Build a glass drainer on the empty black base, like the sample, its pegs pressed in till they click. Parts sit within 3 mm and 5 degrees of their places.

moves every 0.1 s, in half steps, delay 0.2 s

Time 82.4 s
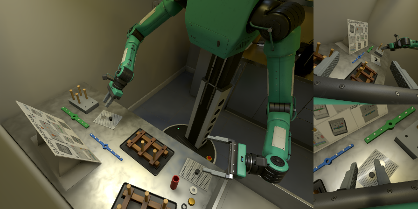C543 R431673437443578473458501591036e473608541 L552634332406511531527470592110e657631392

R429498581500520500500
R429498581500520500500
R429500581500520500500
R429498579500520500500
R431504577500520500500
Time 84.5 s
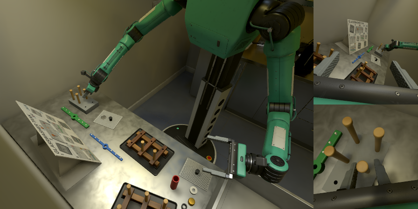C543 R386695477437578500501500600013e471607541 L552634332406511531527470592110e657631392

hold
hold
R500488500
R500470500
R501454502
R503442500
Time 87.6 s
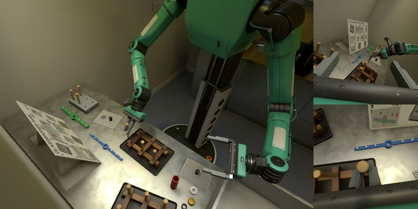C543 R475682386466578447416500555012e479620505 L552634332406510531527470592110e657631392

R505502496499494498500
hold
hold
R502498503
hold
hold
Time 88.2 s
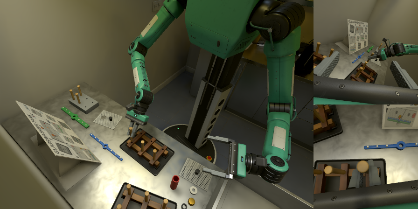C543 R476682384469578445414501551012e479619503 L552634332406510531527470592110e657631392

R501500504
hold
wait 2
R500500503
R497504502
R498508504
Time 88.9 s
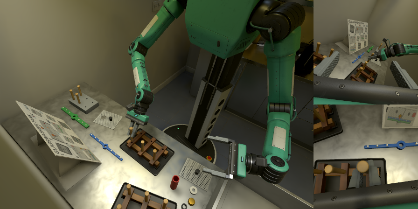C543 R476683384469578445414501551012e479619504 L552634332406510531527470592110e657631392

R500512503
R501512502
R501512502
R501512502
R501508502
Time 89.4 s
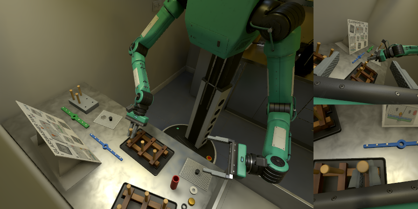C543 R476686384469578445414501551012e480620503 L552634332406510531527470592110e657631392

hold
R500500503
hold
hold
hold
hold
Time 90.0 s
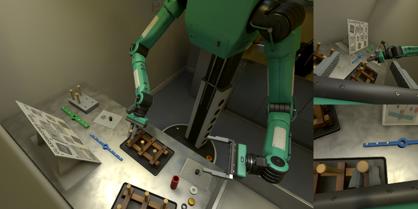C543 R476688384469578445414501551012e481620503 L552634332406510531527470592110e657631392

hold
hold
R498498501
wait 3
R500508503
R500522503
R501528504
R501530504501500502500
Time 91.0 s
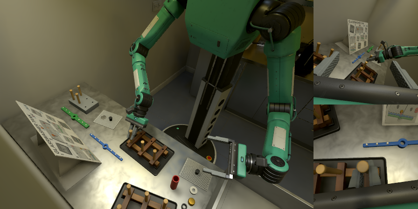C543 R476690384469578445414501551012e481621502 L552634332406510531527470592110e657631392

R501536504
R500538503
R498528504
R501526507
R499518506
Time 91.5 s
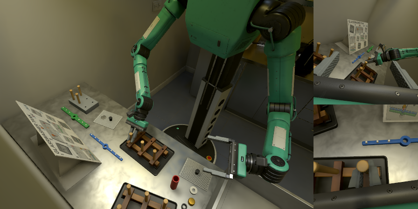C543 R476694384468577445414500551012e483622501 L552634333406510531527471592110e656631392

R499510506
R499508506
hold
hold
hold
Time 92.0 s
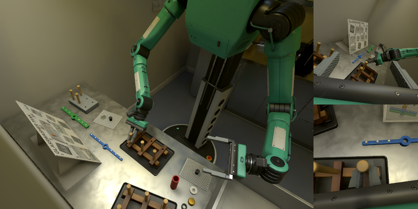C543 R476694384468577445414500551012e483622501 L552634332406510531527470592110e656631392

R501508507502500499524
hold
R501506504
hold
R502492503
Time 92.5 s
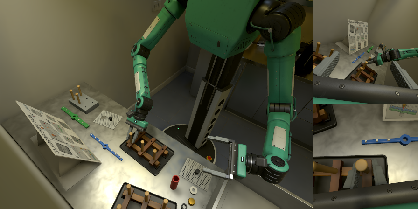C543 R476695384468577445414500551036e483622501 L552634332406511531527470592110e657631392

R501470504e495496507
R500442503e485490510
R500420503e475482510
R495410507500502500500
R470432526500512500500
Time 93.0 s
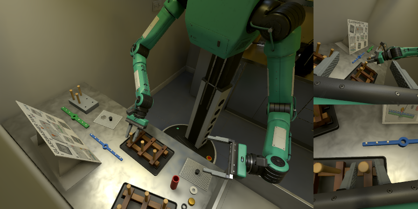C543 R476686385468578446414500551036e480620504 L552634332406510531527470592110e657631392

R444464549500522500500
R427484565500524500500
R422494572500520500500
R419498574500520500500
R417500573500524500500
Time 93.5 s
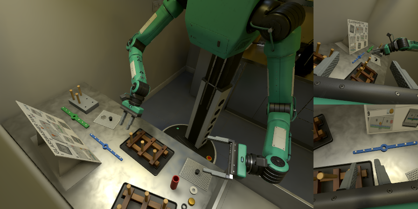C543 R463673395461578451422500563036e474615515 L552634332406510531527470592110e657631392

R419500574500526500500
R419498574500526500500e496488547
R419498574500526500500
R419500574500526500500
R419500574498524501500
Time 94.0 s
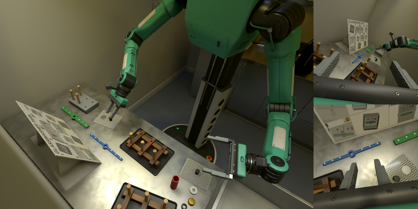C543 R440673415451578461439501579036e471611529 L552634332406511531527470592110e657631392

R420500573498524501500
R420498573500526500500
R420498573500526500500
R420498573501526502500
R421498575501524502500
